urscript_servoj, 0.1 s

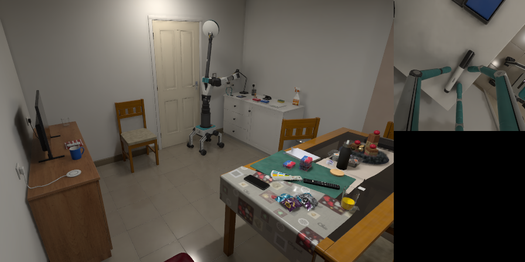R joints 107 8 -110 72 -87 72 64, 650 77 819, 22 -3 -98, -98 0 -22, 49, tips 0 -31 200, 27 15 200, -27 15 200. Torso joints 253. Base. Camera -2319 -2614 1718, 59 72 -37, 77 -64 -1
servoj([1.8716, 0.1421, -1.9153, 1.2518, -1.5221, 1.2510, 1.1144])
rq_move(184)
set_thumb([0.000, -0.031, 0.200])
set_index([0.027, 0.015, 0.200])
set_middle([-0.027, 0.015, 0.200])
set_torso([0.253])
set_base([0.000, 0.000, 0.0000])

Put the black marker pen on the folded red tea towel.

servoj([1.8636, 0.1417, -1.9192, 1.2506, -1.5293, 1.2429, 1.1169])
rq_move(183)
set_index([0.027, 0.016, 0.200])
set_base([0.000, 0.000, 0.0003])
